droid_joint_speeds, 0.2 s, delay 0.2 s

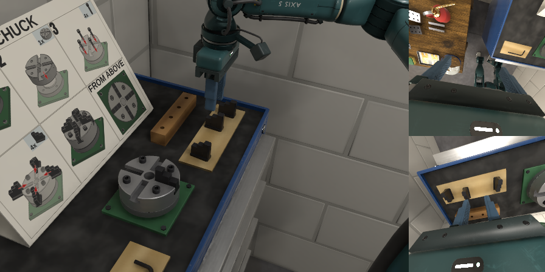R joints 105 65 -100 96 -83 93 29, 463 -366 106, 0 1 -100, -2 100 1, 34. L joints -32 138 50 92 130 -95 37, 435 259 285, 0 0 -100, 0 -100 0, 110. Torso joints 444. Base. Camera 245 276 552, 27 -73 -63, -92 -38 6

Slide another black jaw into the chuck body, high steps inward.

[0.01, 0.17, -0.18, -0.31, -0.05, -0.12, -0.49, 0.69, 0.00, 0.01, 0.00, -0.01, 0.00, -0.01, 0.00, 0.00, -0.004, 0.000, 0.000, 0.00]
